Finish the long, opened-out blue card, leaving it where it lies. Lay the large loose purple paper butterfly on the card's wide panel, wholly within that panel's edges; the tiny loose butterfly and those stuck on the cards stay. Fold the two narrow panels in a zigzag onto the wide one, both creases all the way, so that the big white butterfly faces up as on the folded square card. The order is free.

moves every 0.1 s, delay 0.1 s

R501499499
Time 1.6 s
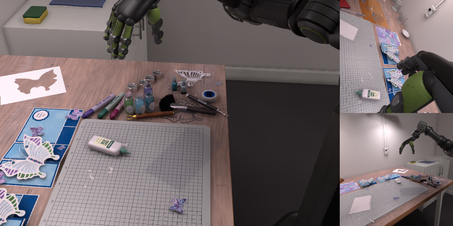C539 R482597427500600500423500436083t516498613i525600610m507602614r489602610l471598591e550596482

Ri499500500m500499500
Ri497500500m499483499r499492502l500498501
Ri495500500m499459487r498467499l501481506
Ri494500499m500453466r499447479l502457498
R500500499i495500499m500469463r500456457l503451476
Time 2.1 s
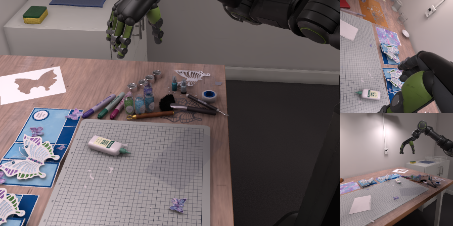C539 R482597427500600500423500436067t516498613i520600609m505562601r487567608l471576597e550596482

Rm501488471r501479457l503468463
Rm501497489r501498474l501490471
Rm500498495r501501491
Rm500500497r500500497l500500495
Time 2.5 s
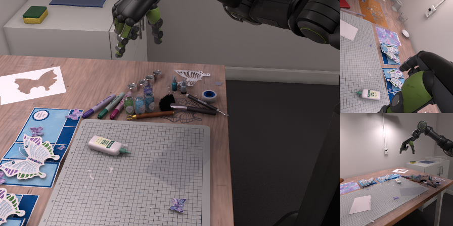C539 R482597427500600500423500436061t516498613i517600609m506550573r488546565l474544560e550596482

R496499500500500501500t500506500i499495502
R490500501500500503500t500512500i499490503
R477502503500500507500t500511500
R464505505499500511500t500511500i500491502
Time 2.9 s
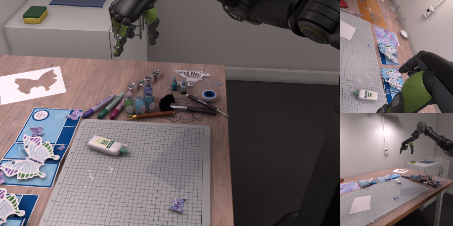C539 R478597427496600500424496436047t516508614i516592611m506550571r488546564l474544558e550595482

R455509506499500513500t500511500i500491502
R451513507499500513500t500510500i500491502
R450516507499500514500t500508500i501490501
R451518507498500514500t500507500i501489501
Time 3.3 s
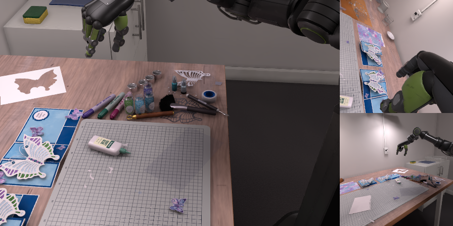C539 R457602430478598498426482436031t516519614i517581613m506550571r488546564l474544558e547593481

R452520507498500514500t500507500
R453521506499500513500t500509500i501491500
R453523506499500514500t500504500i500501500
R454526506498500514500t501510497i501491499m500500499r500500499l500500499
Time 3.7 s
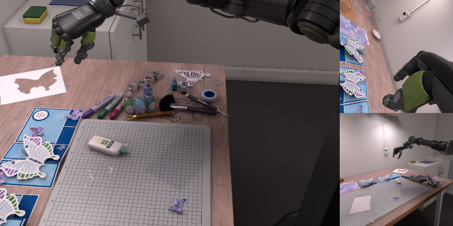C539 R437611433461592496431468436018t516527614i518572613m506550571r488546564l474544558e542590479

R461524506498500513500t500502500i500498500m500499500l501500500
R470519505499500511500t500505499i500495500m500499500l501500500
R476516503499500510500t501517495i502486497m500500498r500500498l500500499
R482513502499500508500t500501500i500501500m500501500r500500501l499500500
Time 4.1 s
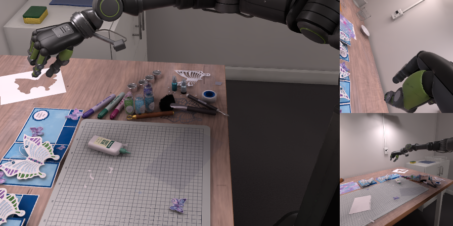C539 R423620435448585493437456436005t517535612i519564612m506550570r488546563l475544557e536584474

R486509503500501505500r500500501
R493504503500501503500i499508501m500500501l500500501
R498501501
hold
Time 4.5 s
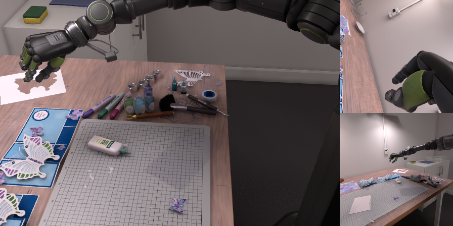C539 R418623436444582493439453437009t516533613i519565613m506550570r488546564l474544558e533581471

hold
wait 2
R502500499
R502505499e501506501
R502513499e500515501
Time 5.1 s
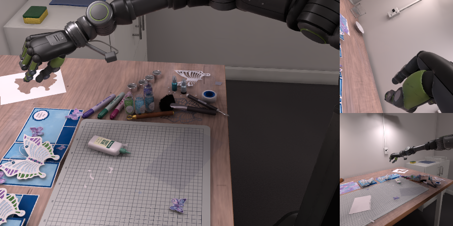C539 R418623436444582493439453437009t516532613i519565613m506550570r488546564l474544558e532581471

R501521500e500521500
R501526500e499522499
R501525499e499521499
R502522499e500521500
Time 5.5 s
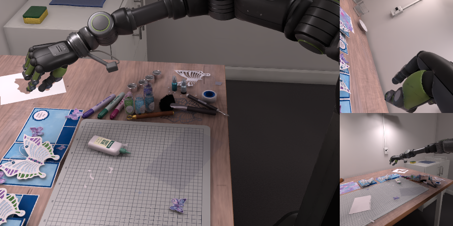C539 R419633436444582493439453437009t516532613i519565613m506550570r488546564l474544558e532590470

R501518499e500521500
R501519500e500521500
R501519500e500522500
R502516499e501523502
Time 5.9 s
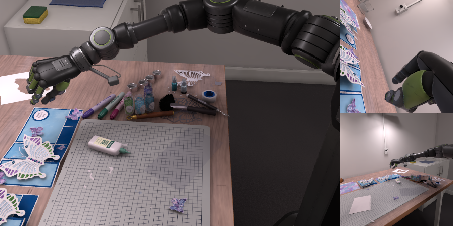C539 R418642436444582493439453437009t516532613i519565613m506550570r488546564l474544558e532599470

R502508499e502516502
hold
hold
hold
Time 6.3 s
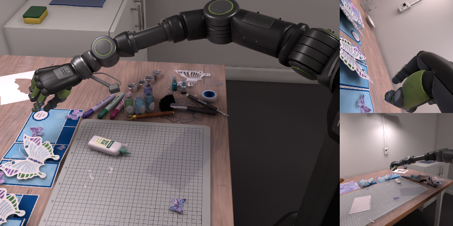C539 R418645436444582493439453437009t516532613i519566613m506550570r488546564l474544558e533603471

hold
R501506498498499501500
R501512497496497501500
R500516496494496502500
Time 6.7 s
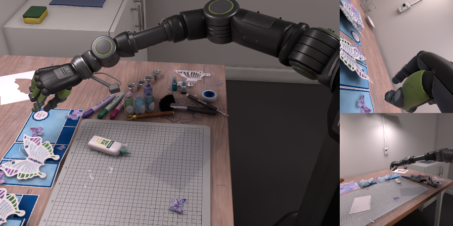C539 R419647435443582491440451437010t516532613i519566613m506550570r488546564l474544558e532603470

R500516494492496504500
R499516493491496506500
R498517491492496506500
R497518487493495505500
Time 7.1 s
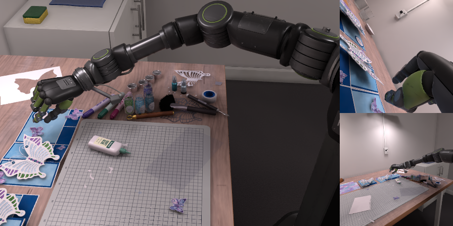C539 R418654433440577479447441439010t516532613i519566613m506550570r488546564l474544558e528605464

R497516484495496504500
R497511482497498502500
R497505482
R498501483
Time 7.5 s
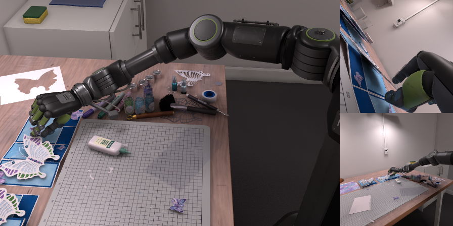C539 R416660426438573471452435441010t516532613i519567613m506550570r488546564l474544558e523609457

R499500484500500500500
R500500486500499500500
R501499489501498501500
R501497492501498502500i500498500
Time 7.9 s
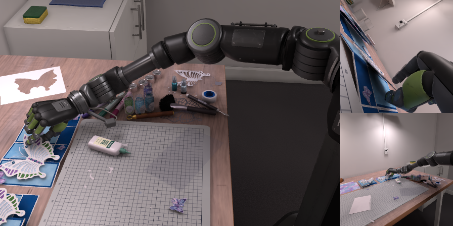C539 R415660420438573471453435440010t516532613i519567613m506550570r488546564l474544558e522610454

R502494495502497504500t500504500i501495499
R503492496503496504500
R503490498504495505500
R504490499503494505500t500504500
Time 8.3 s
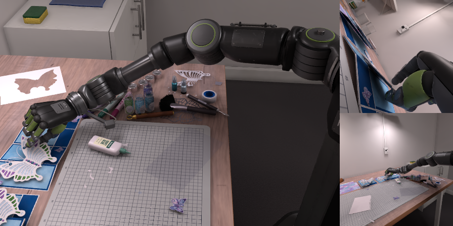C539 R416658418436571470459435436005t516535613i520562612m506550570r488546564l474544558e522609455

R504490499503494506500i500501500
R503491498503495506500t500504500i499505501
R502493498503497505500t500504500i499506501
R502495498502499504500t500504500i499506501
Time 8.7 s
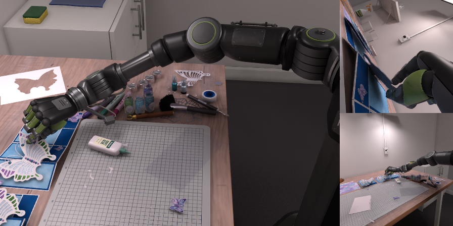C539 R416655418432567468469436430003t517538613i519565613m506550570r488546564l474544558e522609455

R502496499t500504500
R502496499500501502500t500504500i500503500
R502496499t500504500i500501500
R502495498
